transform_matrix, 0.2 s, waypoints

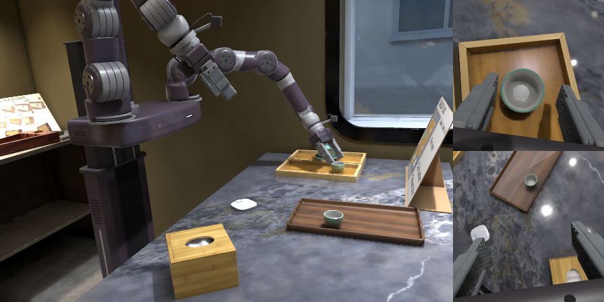R 418 -177 417, 43 39 -81, 67 -74 0, 94. L 558 470 68, 59 -20 -79, -32 -95 0, 68. Base. Camera 823 -949 503, -45 85 -26, 89 45 -8
right matrix: 0.604 0.673 0.427 0.418 0.546 -0.740 0.393 -0.177 0.581 -0.004 -0.814 0.417; gripper: 0.094
left matrix: 0.746 -0.316 0.587 0.558 -0.247 -0.949 -0.197 0.470 0.619 0.002 -0.786 0.068; gripper: 0.068
base: 0.000 0.000 0.000

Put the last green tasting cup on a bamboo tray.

right matrix: 0.604 0.673 0.427 0.418 0.546 -0.740 0.394 -0.178 0.581 -0.005 -0.814 0.417
left matrix: 0.742 -0.349 0.573 0.561 -0.276 -0.937 -0.214 0.436 0.612 0.001 -0.791 0.082
